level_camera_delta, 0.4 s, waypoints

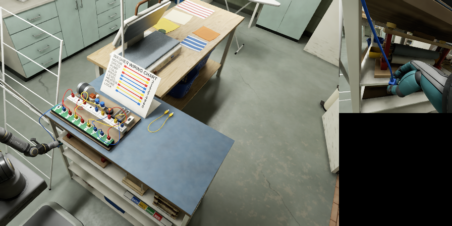R -605 1454 964, -8 83 55, 91 -15 37, 12, tips 12 27 104, 19 51 105, 3 52 105. Base. Camera 2156, 9 73 68, 99 -12 0

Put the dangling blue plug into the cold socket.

R501412487526546513488t502517494i499489496m500496498
